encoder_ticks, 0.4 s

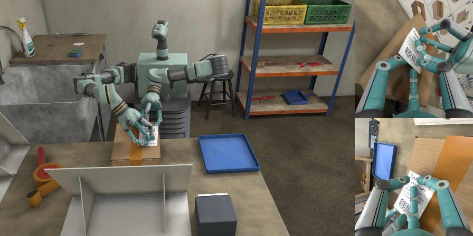R joints 105 23 -88 64 -82 82 -60, 639 -30 973, 16 63 -76, -18 -74 -65, 18, tips 0 -18 146, 13 9 146, -15 8 146. L joints 120 12 -101 115 -152 97 73, 548 -42 978, 82 -13 -56, 55 -8 83, 21, tips 0 16 146, 20 -10 148, -15 -9 147. Torso joints 174. Base. Camera 1638 90 1695, -85 0 -53, -1 100 0
3237,2315,1052,2774,1113,2985,1364,18,0,-18,146,13,9,146,-15,8,146,3409,2179,901,3362,323,3147,2880,21,0,16,146,20,-10,148,-15,-9,147,174,0,0,2048

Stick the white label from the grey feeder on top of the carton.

3230,2313,1049,2773,1111,2982,1362,28,0,-18,146,18,16,149,-17,16,148,3457,2189,909,3462,336,3198,2930,19,0,17,146,16,-9,146,-15,-9,147,176,0,0,2048
